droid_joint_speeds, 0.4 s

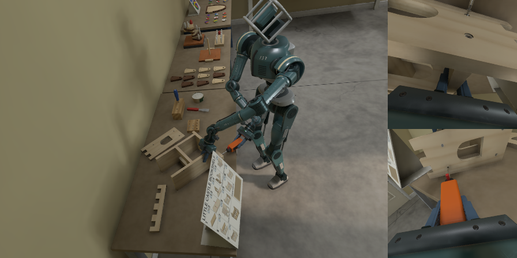R joints 45 -17 -115 62 -14 -76 -70, 417 186 33, 88 18 -43, 20 -98 0, 42. L joints 84 23 -120 56 74 -42 -118, 680 241 106, 49 11 -86, -21 98 0, 18. Torso joints 493. Base. Camera 969 1292 1386, -19 -71 -68, -90 40 -17

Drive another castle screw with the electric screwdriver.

[0.00, 0.00, 0.00, -0.01, 0.00, 0.00, 0.00, 0.71, 0.00, 0.00, 0.00, 0.00, 0.00, 0.00, 0.00, 1.00, 0.000, 0.000, 0.000, 0.000]
